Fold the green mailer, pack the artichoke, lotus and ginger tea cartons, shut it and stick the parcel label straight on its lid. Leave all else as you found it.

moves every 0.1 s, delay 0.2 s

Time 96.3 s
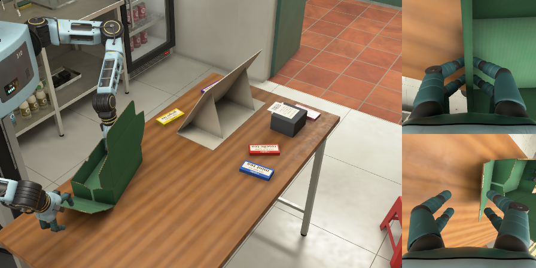C537 R385773502515584552524445580060t519462631i519538631m481538631r481462631e306699483 L416788606517598494467500405003t519509628i519490629m481492628r481511627e407698677

R499515501
hold
hold
hold
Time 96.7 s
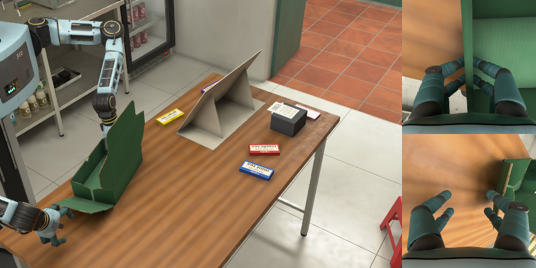C537 R385780501517582555523442578060t519462631i519538631m481538631r481462631e308701484 L416788606517598494467500406003t519509628i519490629m481492628r481511627e407698677

hold
hold
hold
R500499502 Lt499478487i500533477m500532476r500470479
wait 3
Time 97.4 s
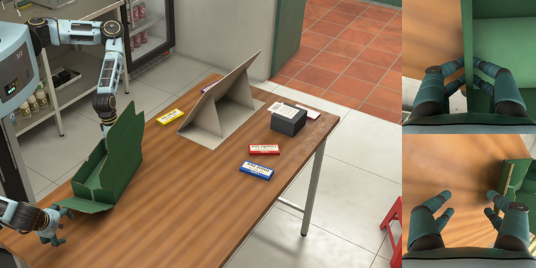C537 R385780501516582555524443579060t519462631i519538631m481538631r481462631e308701484 L416788606517598494467500405003t518509628i519490629m481492628r481511627e407698677

R506495516
R511491530
R514485540
R513481542
R513479543
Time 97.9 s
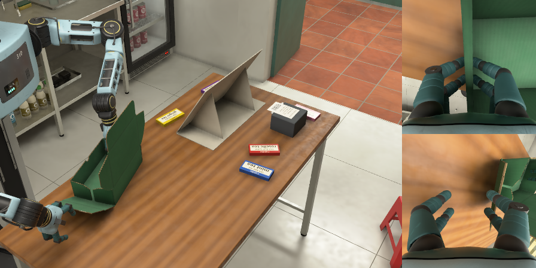C537 R388778507516582555524443579060t519462631i519538631m481538631r481462631e309701484 L416788606517598494467500405003t518509628i519490629m481492628r481511627e407698677

R513480543
R513483544
R513487545 Lt500478488r500470478
R513493546e522502503
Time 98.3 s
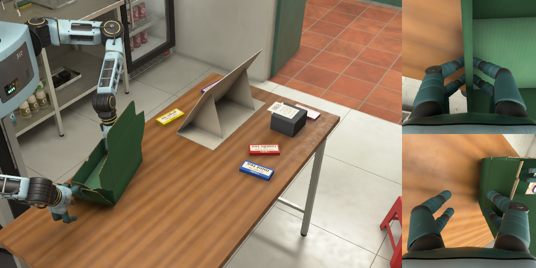C537 R392772522516582554524443579060t519462631i519538631m481538631r481462631e312701484 L416788606517598494467500405003t518509628i519490629m481492628r481511627e407698677

R513499546e524503504
R512507544e525505505
R511514541
R508520532
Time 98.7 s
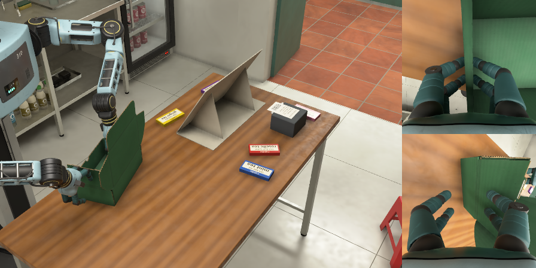C537 R397770538516582555524443579059t519462631i519537631m481538631r481462631e320702485 L416788606517598494467500405003t518509628i519490629m481492628r481511627e407698677

R506523523
R502518513i500503500
Ri500503500
hold
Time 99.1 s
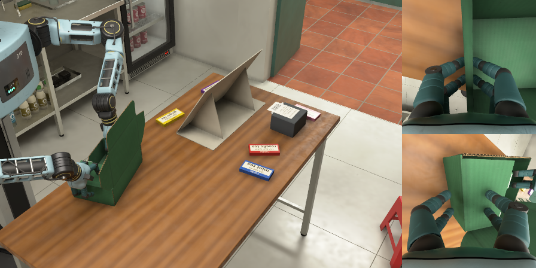C537 R400776548516582555524443578059t519462631i519537631m481537631r481462631e326706487 L416788606517598494467500405003t518509628i519490629m481492628r481511627e407698677

R500501501500500500500 Lr500470477
hold
Rm500501501
hold
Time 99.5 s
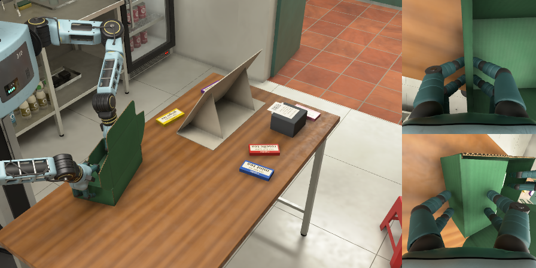C537 R400778549516582555524442578061t519462631i519539631m481538631r481462631e326706488 L416788606517598494467500405003t518509628i519490629m481492628r481511627e407698677

R499500501499500500500t500506500i500494500m500494500r500506500
R500502502494500502500t500512500i500488500m500488500r500512500
R500504504489500503500t500512500i500488500r500512500
R501506504486500504500t500512500i500501500m500501500r500512500
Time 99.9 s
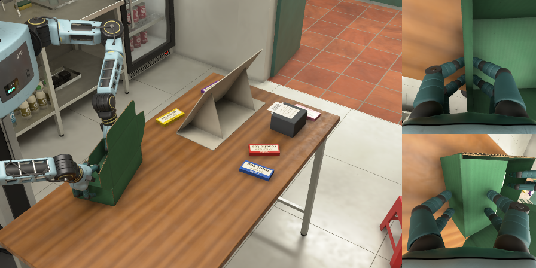C537 R400778549516583554524444579053t519467631i519536631m481536631r481466631e327706488 L416788606517598494468500405003t518509628i519490629m481492628r481511627e407698677

R501506504485500504500t500504499i500493499m500492498r500508498
R501506505485500505500i500493499m500492498
R501506506485500505500i500491499
R501506504485500504500i500494499r500503499 Lt500479488i500533478r500469476
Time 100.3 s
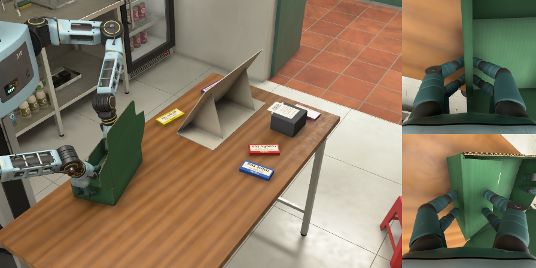C537 R400780549512591539526459588040t519474631i519530631m481530631r481474631e332705489 L416788606517598495468500405003t518509628i519490629m481492628r481511627e407698677

R501507503485500504500i500497500m500497500
R500508502486500504500t500502500i500499500
R500508501486500504500e522497512
R499507501488500504500
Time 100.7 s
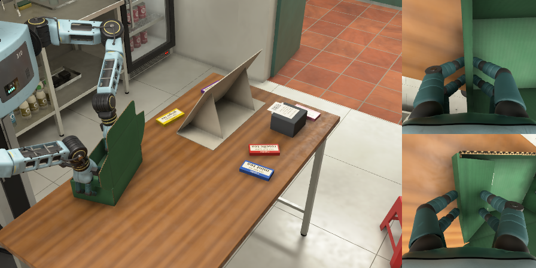C537 R400782549507597522528477593036t519474630i519526630m481526630r481475630e339704493 L416788606517598494468500405003t519509628i519490629m481492628r481511627e407698677

R499505500489500504500
R499505500490500503500i500499500
R499504499490500503500r500502500
R499503498492500502500t500505499i500493499m500493499r500507499
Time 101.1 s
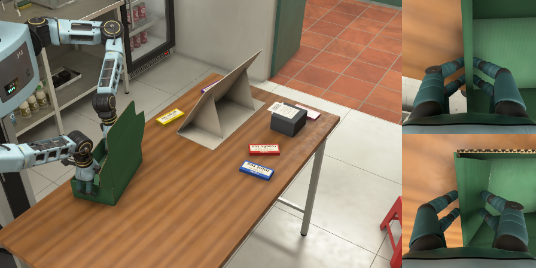C537 R400784549502600509529491595035t519475630i519527630m481526630r481476630e345704496 L416788606517598494468500405003t519509628i519490629m481492628r481511627e407698677

R499502497494500502500
R498502497m500493499
hold
Rt500501500i500495499r500503500
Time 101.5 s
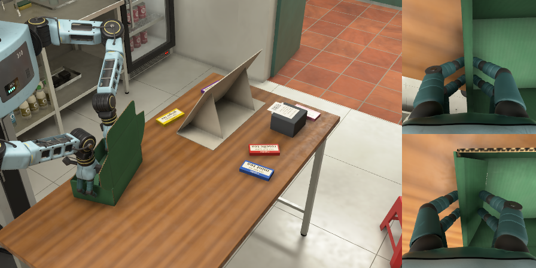C537 R400785548500600501529499596028t519480630i519524630m481524630r481481629e348704498 L416788606517598494468500405003t519509628i519490629m481492628r481511627e407698677

Rt500504500i500492499m500492499r500506499 L499500500
Rt500505499i500491498m500490498r500507498
Rt500506499i500489498m500489498r500509498
R499499501t500507499i500489497m500489497r500511497 Lr500469475
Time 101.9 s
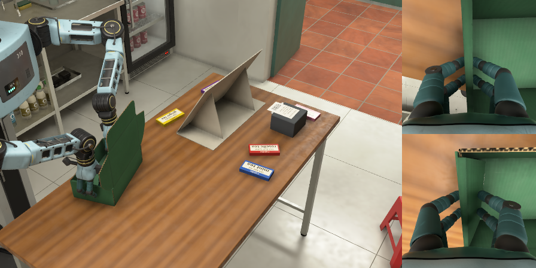C537 R400785548500600501529500596022t519482630i519520630m481520630r481483629e348704498 L416788606517598494468500405003t519509628i519490629m481492628r481511627e407698677

Rt500507498i500490497m500489497r500512496
Rt500508497i500489496m500489496r500514495
R500500501t500508497i500488496m500488496r500515495 L500501501
R500500500t500509497i500487495m500487495r500516494 L500502502
R500500499i500486494m500485494r500517493 L500503502
R500500499t500510496i500484494m500484493r500518492 L500504502
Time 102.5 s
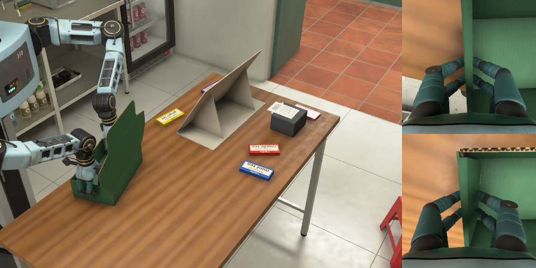C537 R400785548500600501529500596017t519484629i519518630m481518630r481485630e348704498 L416788606517598494467500405003t519509628i519490629m481492628r481511627e407698677

R500501499t500510496i500483493m500483493r500518492
R500501498t500511496i500482493m500482493r500519492
Rt500512495i500481492m500480491r500520490 L500504502
R500501499499500500500i500480491m500479491r500521490
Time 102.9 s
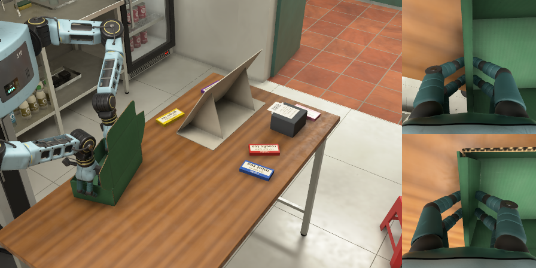C537 R400785547500600501529499596015t519486629i519517629m481517630r481486629e348704498 L416788606517598494467500405003t519509628i519490629m481492628r481511627e407698677

Rt500513494i500478490m500478490r500522489 Li500532478m500532477r500468474
Ri500477489m500477489r500523488
Rt500514494i500476489m500476489r500524488
Ri500475488m500474487r500525486
Rt499515493i500474488r500526486
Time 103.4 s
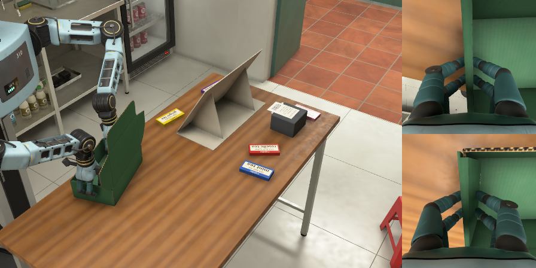C537 R400785547500600501529499596015t519486629i519517629m481517630r481486629e348704498 L416788606517598494467500405003t519509628i519490629m481492628r481511626e407698677

Rt499516493i500473487m500472486r500527485
R499501499t500517492i500472486m500472485r500528484
R499501498i500471485m500471484r500529483
Rt500518491i500470484m500470483r500530482
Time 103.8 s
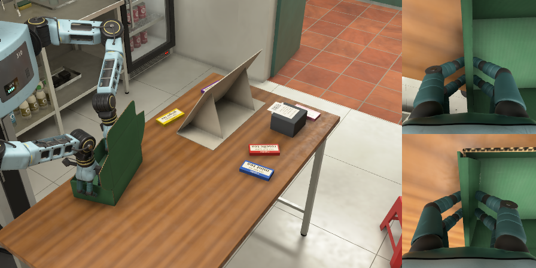C537 R400785547500600501529499596014t519486629i519517629m481517629r481487629e348704498 L416788606517598494467500405003t519509628i519490629m481492628r481511626e407698677

hold
Rt500517491m500474486r500529481
R500500501
Rt500516491i500477486m500476486r500528480
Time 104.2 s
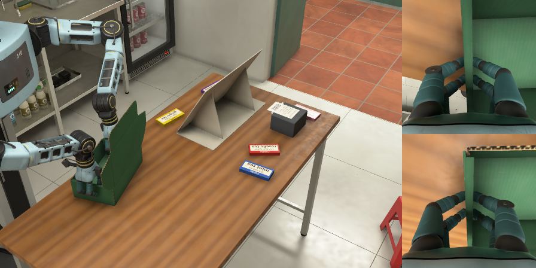C537 R400786546500600500529500596002t519491627i519509627m481509627r481491628e347704498 L416788606517598494467500405003t519509628i519490629m481492628r481511626e407698677

Rt500517491i500476485m500475485r500529479
Rt500517490i500475484m500474483r500530478
Rt500518489i500474483m500473482r500531477 Lt500480489r500468473
Rt500519489i500473482m500472482r500532476
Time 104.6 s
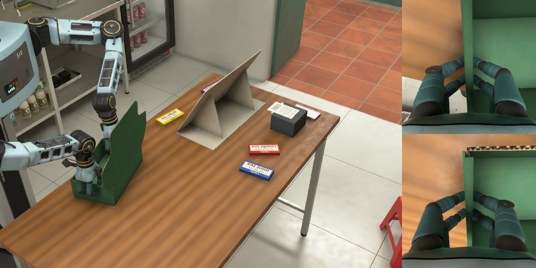C537 R400786546500600500529500596003t519491627i519510627m481510627r481491628e347704498 L416788606517598494467500405003t519509628i519490629m481492628r481511626e407698677

hold
Rt500515492i500477486m500476486r500528481
R500502500t500510495i500485492m500484492r500520488
R500504500t500505498i500492497m500491497r500514493
R500506501t500502500i500497499m500496499r500509496
R500507501t500500501i500499500m500499500r500506497
R500508501t500498501i500501501m500501500r500504498
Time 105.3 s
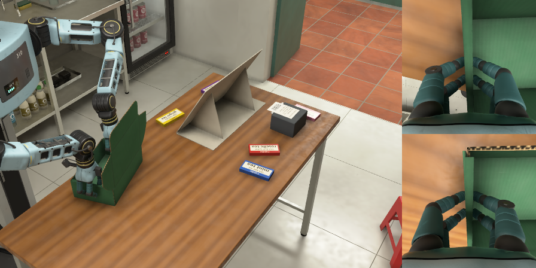C537 R400786546500600500529500596004t519490627i519511627m481511628r481491628e347704498 L416788606517598494467500405003t519509628i519490629m481492628r481511626e407698677

R500508501i500502501m500502500r500502499
Rt500498500i500503501m500502501r500501500
Rt500498501i500501500m500500501r500499501
R499500501t500501501i500497500m500497500r500502501
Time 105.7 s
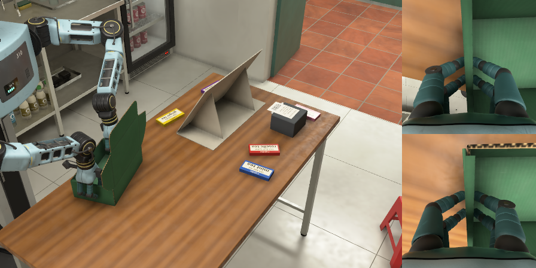C537 R400788546500600500529500596008t519488628i519513629m481513628r481490628e348705498 L416788606517598494467500405003t519509628i519490629m481492628r481511626e407698677

Ri500497500
hold
Rt500502500
Ri500498499r500504499
R499501500
Rr500503499
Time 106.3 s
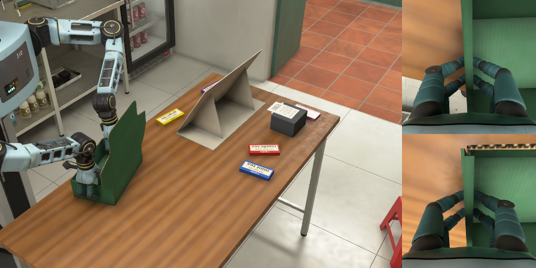C537 R400788546500600500529500596008t519489630i519513629m481513629r481489629e348705498 L416788606517598494467500405003t519509628i519490629m481492628r481511626e407698677

hold
hold
R500500501500502500500 L506503500500503501500
R501500501500505500500 L512502499500505501500
R502500502500508500500 L520501497500508500500
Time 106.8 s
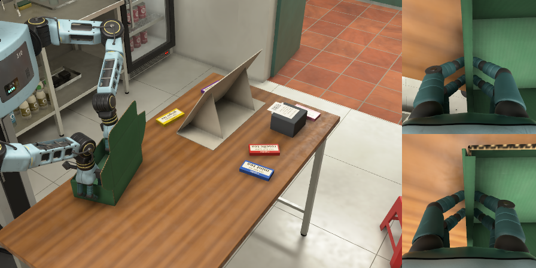C537 R400788546500600500529500596007t519489630i519513629m481513629r481490629e348705498 L416788606517598494467500406003t519509628i519490629m481492628r481511626e407698677

R503501502500510500500 L524501495500510500500
R503501502500512500500 L527501493500512500500
R502500502500512500500 L527501493500512500500
R502500503500511500500i500498500 L524501493500511500500
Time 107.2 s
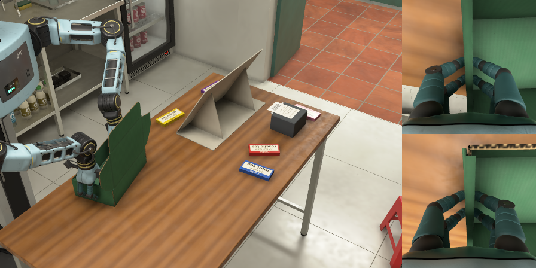C537 R400788547500600500538500592007t519489630i519513629m481513629r481490629e348706499 L423788604516598493458500409003t519509628i519490629m481492628r481511626e408698676

R502500502500509500500 L520501495500509500500
R502500502 L513501497500506500500
R501500501500503500500 L507501499500504500500
L503501500t500480490i500532479m500531478r500467472
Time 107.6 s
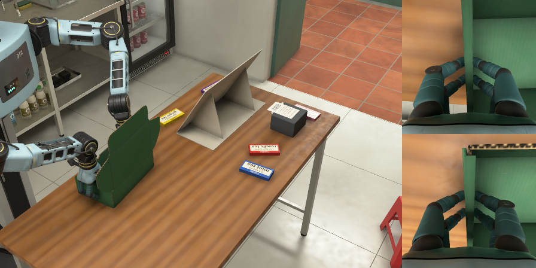C537 R401788547500600500550500587007t519489630i519513629m481513629r481490629e349706499 L431788602515598491447500415003t519509628i519491629m481492628r481511626e408699673

hold
hold
hold
R499499500i500499500m500499500r500501500 L500500501t500490495i500518491m500517491r500481488
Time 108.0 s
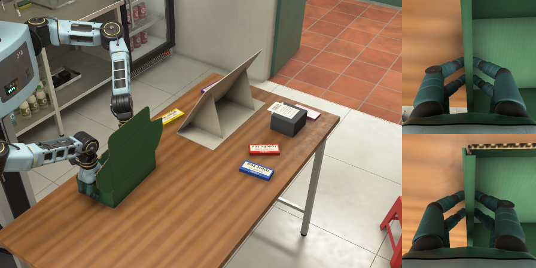C537 R402788548500600500551500586007t519489630i519513629m481513629r481490629e349706499 L432788602515598490445500416003t519509629i519490629m481492628r481511626e408699673

R499497500i500500501m500501500r500501500 L500498501t500500499i500500499m500501500r500501500
R499495500t500498500i500502500m500502500r500498500 L500496501t500502500i500498500m500498500r500502500
R499492501t500495500i500504500m500504500r500496500 L500492501500500501500t500504500i500496500m500496500r500503500
R497482502t500487501i500511500m500511501r500488501 L498482501501499502500t500512501i500488501m500487501r500511502
R495471503t500476501i500525500m500523501r500475501 L496471503502498504500t500528501i500474501m500471502r500529503
R494460507500501500500t500473501i500527501m500527501r500471501e498483495 L494460506503497505500t500529502i500471502m500469503r500532504
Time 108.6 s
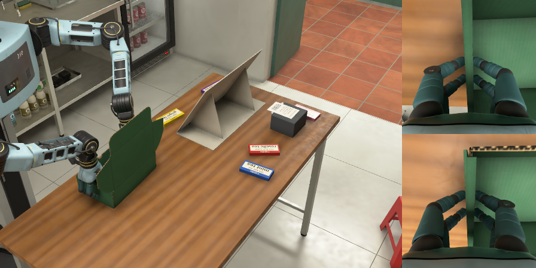C537 R402786548500600500551500586013t519486630i519516630m481516629r481487629e348705499 L432786602514599491445500416010t519513629i519487629m481489628r481515627e408697674

R495455512500503500500t500479501m500520501e502481498 L495455510504494507500r500521502
R498462523500509500500t500489500m500512500e511485506 L500462517503489506500
R503475534500514500500r500494500e520492515 L506475524501484505500r500502500
R506487540500517500500 L511488531500480504500i500497500
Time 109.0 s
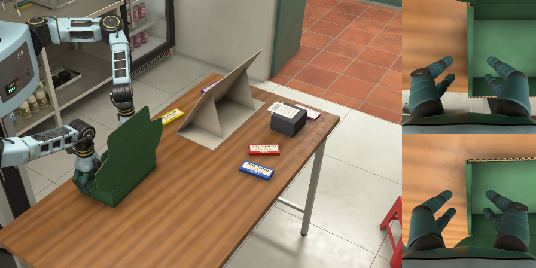C537 R400773550501600500553500585067t519458631i519541631m481541631r481460631e348699498 L431773604509599494449500414067t519543631i519460631m481459631r481543631e408691678

R507495539500517501500 L514495535499478503500
R505498528500512500500 L514499536499477502500
Rr500499500 L514499535499476501500
L513499535499476501500e492497521
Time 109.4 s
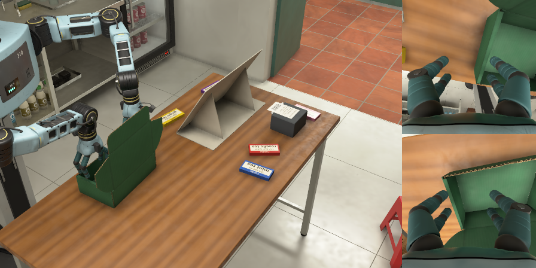C537 R402768563500600500569500573071t519456631i519544631m481544631r481457631e356699505 L435768615505600495472497404071t519544631i519456631m481457631r481544631e405690687

R498500500501501500500 L514499535499476501500
L514499535499477501500
L514500535499476501500
L514500535499476501500
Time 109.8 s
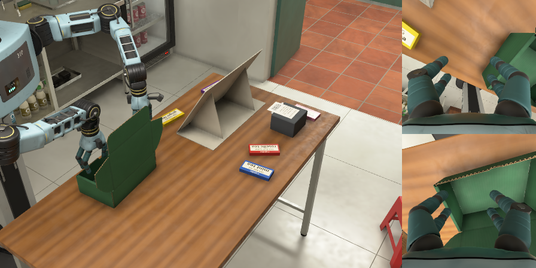C537 R403768565500600500571500570071t519456631i519544631m481544631r481456631e357699505 L440768627505600495501495400072t519544631i519456631m481457631r481544631e402689695

L514499535500476501500
L514499535500477501500
L514499535499477501500
L515499535499477501500
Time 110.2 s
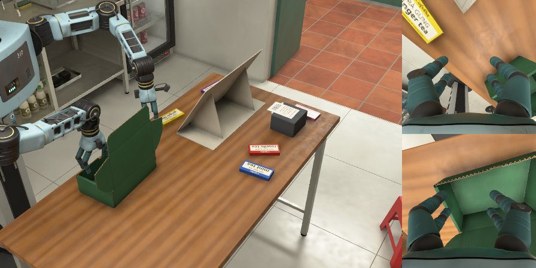C537 R403768566500600500572500570071t519456631i519544631m481544631r481456631e357699505 L445768640505600495530494405072t519544631i519456631m481457631r481544631e398689701

L514499535499476501500
L514499535499476501500
L514499534499477500500
L513499532499479500500
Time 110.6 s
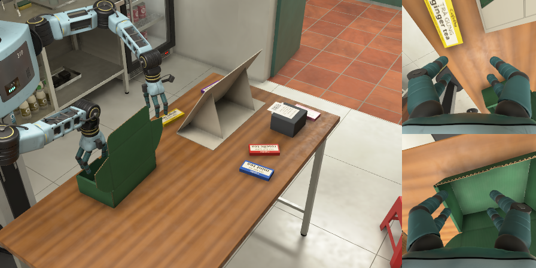C537 R403768566500600500571500570071t519456631i519544631m481544631r481456631e357699505 L451768652505600495556493417072t519544631i519456631m481457631r481544631e395690706

L511499527500481500500
L506499518500487501500
hold
hold
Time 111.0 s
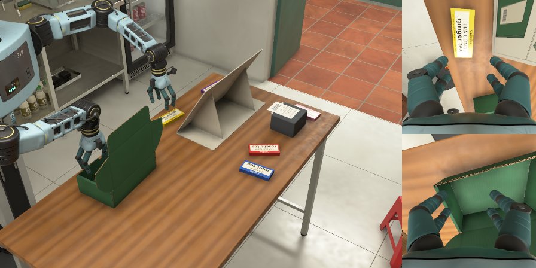C537 R403768566500600500571500570071t519456631i519544631m481544631r481456631e357699505 L456768663505600495575493434072t519544631i519456631m481457631r481544631e393691709

hold
L499499499
hold
R499499499
R498499498
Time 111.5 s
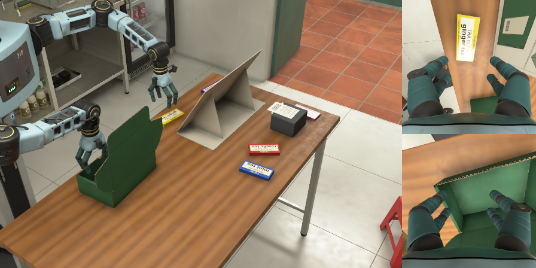C537 R403768566500600500571500570071t519456631i519544631m481544631r481456631e357699505 L456768664505600495577493437072t519544631i519456631m481457631r481544631e393691709

hold
hold
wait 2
B500502500
B501506499
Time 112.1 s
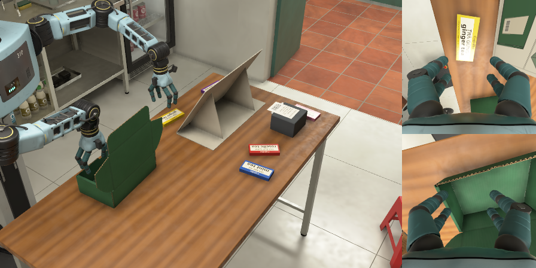C537 R402768565500600500571500570071t519456631i519544631m481544631r481456631e357699505 L456768664505600495577493437072t519544631i519456631m481457631r481544631e393691709

B502511498
B503515497
B503519496
B504523495
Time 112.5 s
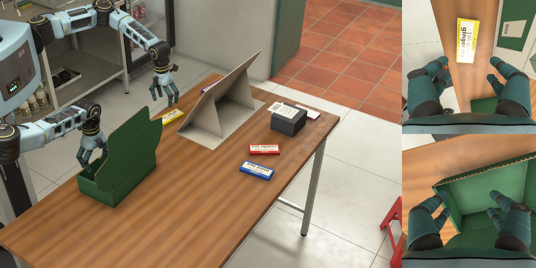C537 R404768568500600501572500570071t519456631i519544631m481544631r481456631e358699509 L458768667505600495577493436072t519544631i519456631m481457631r481544631e395691712

B505528494
B505532494
R500500501 B506535493
B507539492
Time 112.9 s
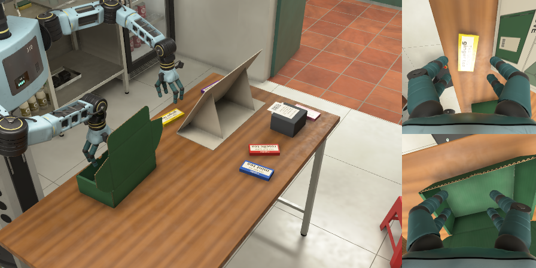C537 R408768577500600501573500568071t519456631i519544631m481544631r481456631e361699518 L464768675505600495576493435072t519544631i519456631m481457631r481544631e402691721

B508543491
B508546491
B508549490
B509552489
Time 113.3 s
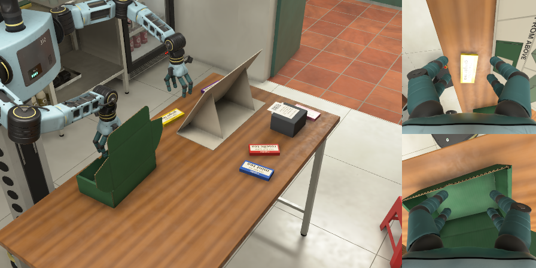C537 R416768591500600500575500566071t519456631i519544631m481544631r481456631e367699534 L474768688505600495574493433072t519544631i519456631m481457631r481544631e413691735

B510555489
B510558489
B510560488
B511562487
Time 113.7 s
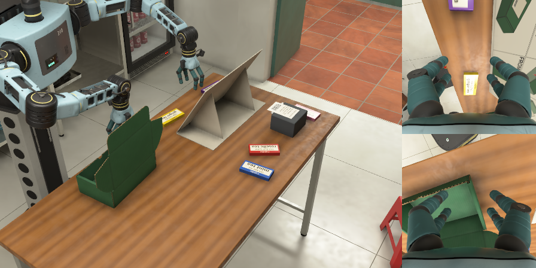C537 R426768609500600500577500564071t519456631i519544631m481544631r481456631e375699553 L487768703505600495572493431072t519544631i519456631m481457631r481544631e428691753

B512564487
B512566487
B512567486
B512568486
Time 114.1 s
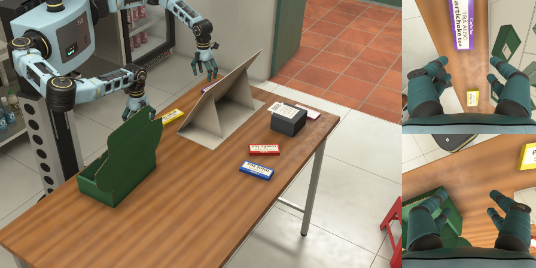C537 R438768630500600500579500561071t519456631i519544631m481544631r481456631e386699576 L503768721504600495569493428072t519544631i519456631m481457631r481544631e446691774

B512568486
B512569486
B512570486
B513569486
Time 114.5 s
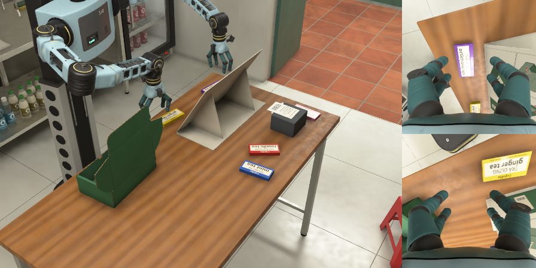C537 R452768651500600500582500557071t519456631i519544631m481544631r481456631e397699599 L521768740504600495566493425072t519544631i519456631m481457631r481544631e466691794

B513569486
B512568486
B512567486
B512566487
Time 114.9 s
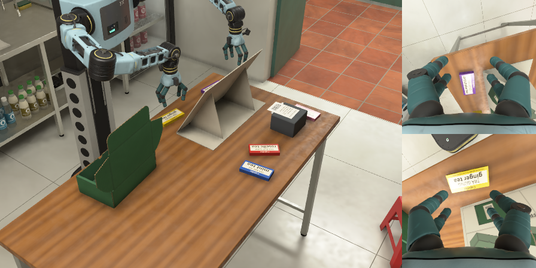C537 R468768672500600500584500554071t519456631i519544631m481544631r481456631e411699622 L541768758504600494562493422072t519544631i519456631m481457631r481544631e488691815

B511565487
B511563487
B511561488
B511559488
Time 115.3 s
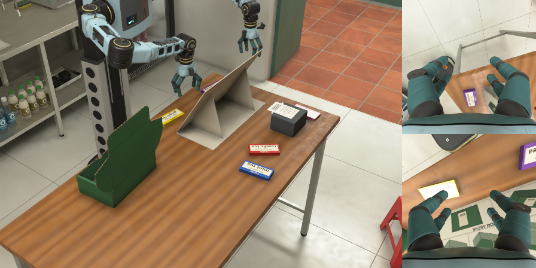C537 R483768691500600500586500550071t519456631i519544631m481544631r481456631e424699644 L559768774504600494559493420072t519544631i519456631m481457631r481544631e509691833

B510557488
B509554489
B509551490
B508548491
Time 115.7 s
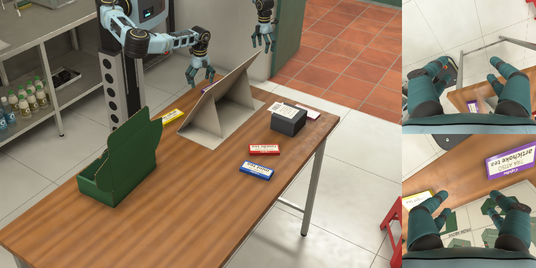C537 R497768707500600500588500547071t519456631i519544631m481544631r481456631e436699662 L576768788503600494556493418072t519544631i519456631m481457631r481544631e527691848

B508544491
B507541491
B506537492
B506533493
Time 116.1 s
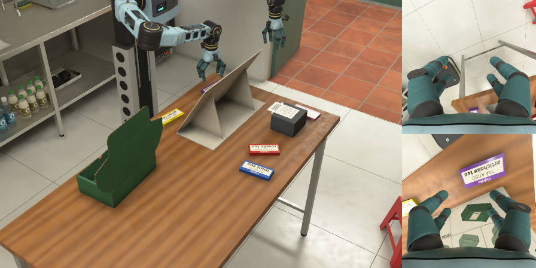C537 R508768720500600500589500545071t519456631i519544631m481544631r481456631e446699676 L590768798503600494554493416072t519544631i519456631m481457631r481544631e543691860

B505529494
B504526495
B504522496
B503517497
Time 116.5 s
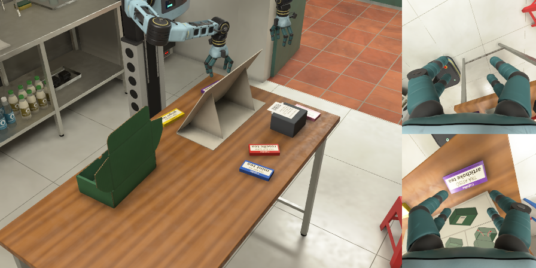C537 R516768728500600500590500543071t519456631i519544631m481544631r481456631e453699686 L599768804503600494553493415072t519544631i519456631m481457631r481544631e553691867

B502513498
B501508498
B501504499
B501503497
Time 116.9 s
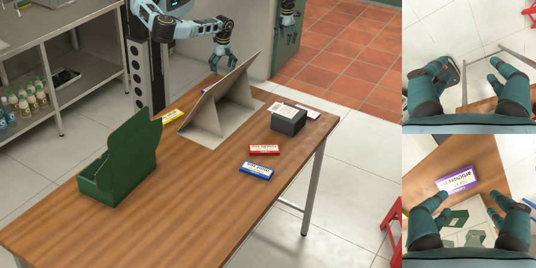C537 R520768732500600500591500543071t519456631i519544631m481544631r481456631e456699690 L603768808503600494552493415072t519544631i519456631m481457631r481544631e558691871

B501506491
B502511482
B504517474
B506522466
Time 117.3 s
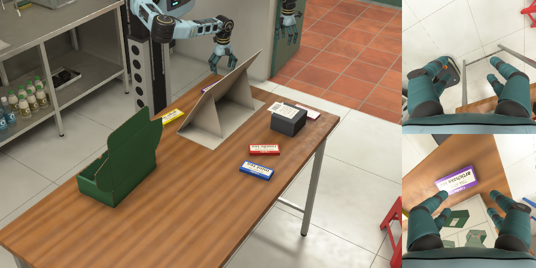C537 R519768731500600500592500540071t519456631i519544631m481544631r481456631e455699691 L605768805503600494549493413072t519544631i519456631m481457631r481544631e562691869

B508527458
B509532451
B510536444
B511540438
